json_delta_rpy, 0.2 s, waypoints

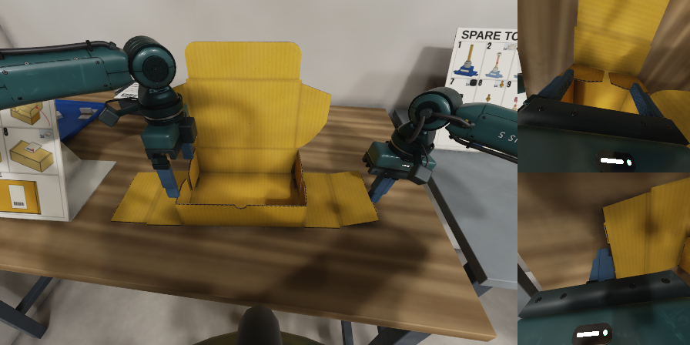R 482 -249 15, -1 17 -98, 2 98 17, 0. L 487 155 82, 0 -1 -100, 100 -3 0, 103. Base. Head 0 42. Camera 111 -1 415, 74 0 -67, 0 -100 0

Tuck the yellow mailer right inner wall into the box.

{"right": {"position": {"x": 2.0, "y": 12.6, "z": 10.9}, "rotation": {"roll": 8.6, "pitch": 0.0, "yaw": 0.0}}, "left": {"position": {"x": -0.4, "y": 1.4, "z": -17.9}, "rotation": {"roll": 0.7, "pitch": 0.1, "yaw": 0.1}, "grip": 0.94}, "base": {"forward": 0.0, "left": -0.1, "turn_left": 0.0}}
